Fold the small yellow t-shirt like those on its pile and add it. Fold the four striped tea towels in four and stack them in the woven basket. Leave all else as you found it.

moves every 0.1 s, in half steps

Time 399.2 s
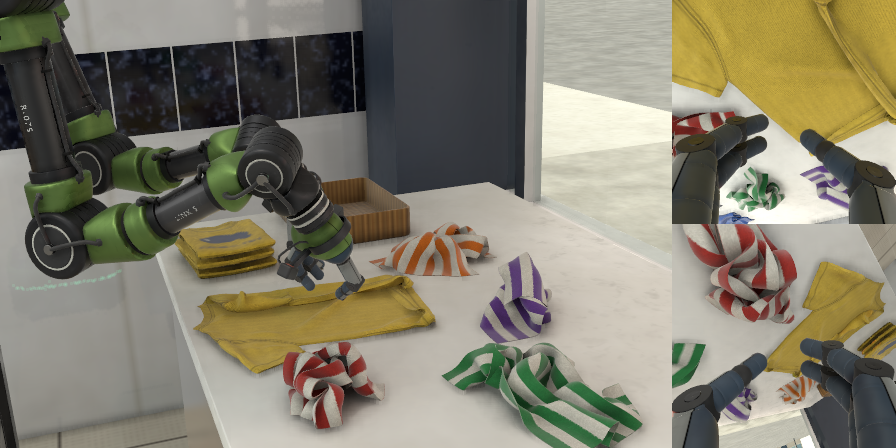C518 R493618534501583555418469548030t500475645i512523646m488523646e401596538 L487631598524596483557500582030t500524645i512477647m488477647e387591632

R571494434501514504500 L441528417500524508500
R570494441501518504500 L438534412500526508500
R570496445501518504500 L436536408502526508500
R570496445501518504500 L436538406502526508500
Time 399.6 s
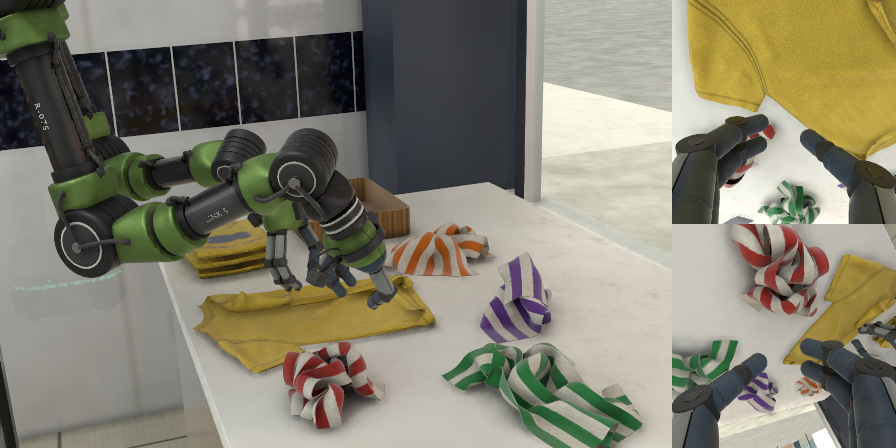C518 R504618524503583556423466554030t500475645i512523646m488523646e413594533 L478636585517597481568502573030t500524645i512477647m488477647e384592630

R570498447501518504500 L436540406500526508500
R570498447501520504500 L436540406500526508500
R566498448501518504500 L439536411500526508500
R547496462501514502500 L454526434
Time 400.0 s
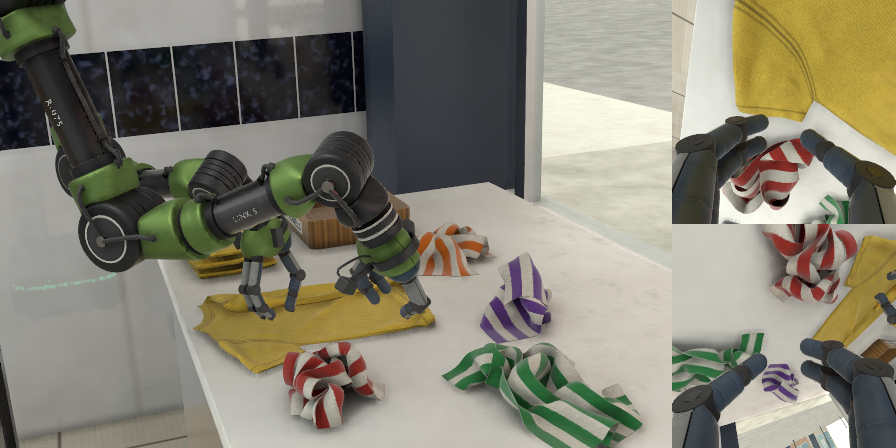C518 R515618516506582556430464561030t500475645i512523646m488523646e423590528 L468642570510597480577504563030t500524645i512477647m488477647e383591626

hold
hold
L493500498
hold
